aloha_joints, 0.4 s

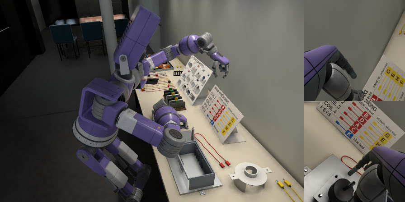R joints 96 12 -100 126 27 -85 80, 335 116 104, 2 0 -100, 81 59 2, 69, tips 15 -11 123, 15 101 125, 6 43 75, -10 40 66. L joints 120 70 -67 101 81 -80 23, 539 328 367, 0 0 -100, -99 14 0, 16, tips 15 -25 124, 15 -69 125, 7 -43 74, -10 -40 66. Torso joints 404. Base. Camera 494 -888 883, -26 83 -49, 96 26 -6
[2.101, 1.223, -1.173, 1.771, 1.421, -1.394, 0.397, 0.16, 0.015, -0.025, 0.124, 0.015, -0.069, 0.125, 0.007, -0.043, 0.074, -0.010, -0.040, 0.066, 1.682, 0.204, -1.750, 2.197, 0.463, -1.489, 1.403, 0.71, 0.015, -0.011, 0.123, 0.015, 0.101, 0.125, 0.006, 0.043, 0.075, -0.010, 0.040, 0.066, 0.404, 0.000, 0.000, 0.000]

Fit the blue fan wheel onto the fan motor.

[2.101, 1.223, -1.173, 1.772, 1.421, -1.393, 0.398, 0.16, 0.015, -0.025, 0.124, 0.015, -0.069, 0.125, 0.006, -0.044, 0.073, -0.010, -0.040, 0.066, 1.749, 0.456, -1.724, 2.337, 0.522, -1.398, 1.329, 0.44, 0.015, 0.004, 0.124, 0.015, 0.077, 0.125, 0.006, 0.043, 0.075, -0.010, 0.040, 0.065, 0.404, 0.000, 0.000, 0.000]
